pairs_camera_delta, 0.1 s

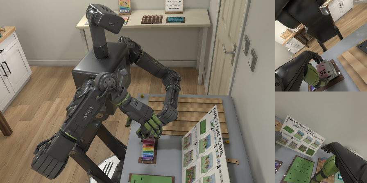R 20 128 875, 7 78 63, 95 13 -27, 96, tips 15 -12 123, 21 106 124, 4 106 125, -13 107 122, -28 104 102. L 58 237 1304, 6 76 65, 99 4 -13, 55, tips 15 -11 125, 24 -81 126, 6 -81 125, -10 -41 60, -21 -40 54. Base. Camera 1069, -7 -78 -63

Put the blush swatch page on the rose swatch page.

R: position x=+0 y=+0 z=+0 rotation rx=-0.1 ry=+0.0 rz=+0.0 | L: position x=-1 y=+1 z=+0 grip=-15 thumb thumb_x=+0 thumb_y=-5 thumb_z=+0 index index_x=+0 index_y=+1 index_z=+0 middle middle_x=+0 middle_y=+3 middle_z=+0 ring ring_x=+0 ring_y=+0 ring_z=+0 little little_x=+0 little_y=+0 little_z=+0 | base forward=+0 left=+0 turn_left=+0.0
